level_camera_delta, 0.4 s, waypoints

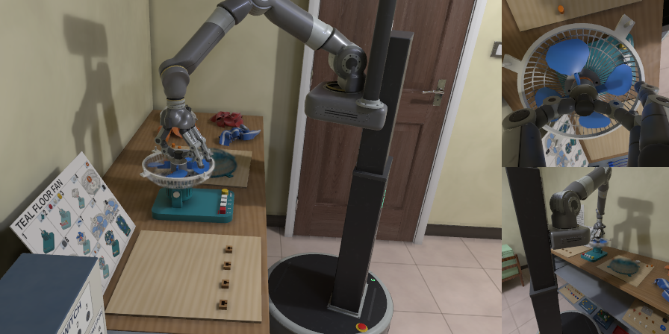R -211 603 1359, 5 100 -2, 94 -6 -33, 25, tips 0 -27 157, 30 95 177, 0 21 159, -30 94 176. Base. Camera 805, 2 42 91, 100 -6 0

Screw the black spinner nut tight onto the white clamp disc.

R499500499500597499485t500506498i500500500m500489495r500500500 B500500500
